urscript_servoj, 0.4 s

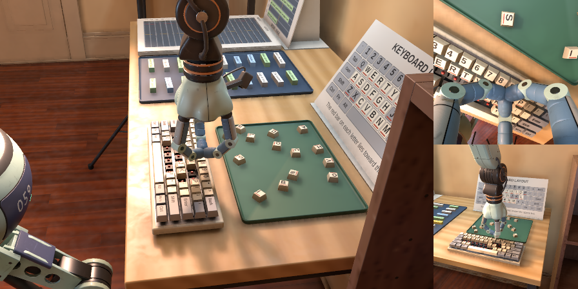R joints 4 17 124 2 29 79, 365 -27 55, 0 0 -100, 10 -100 0, 0, tips 0 -8 133, 5 3 132, -7 3 132. Torso joints 211. Base. Camera 325 -637 480, 8 83 -55, 100 -9 1
servoj([0.0698, 0.2935, 2.1713, 0.0292, 0.4986, 1.3789])
rq_move(255)
set_thumb([0.000, -0.008, 0.133])
set_index([0.005, 0.003, 0.132])
set_middle([-0.007, 0.003, 0.132])
set_torso([0.211])
set_base([0.000, 0.000, 0.0000])

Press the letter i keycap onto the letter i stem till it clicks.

servoj([0.1613, 0.4725, 1.8762, 0.0518, 0.6166, 0.7675])
rq_move(201)
set_thumb([0.000, -0.023, 0.133])
set_index([0.019, 0.012, 0.132])
set_middle([-0.019, 0.011, 0.132])
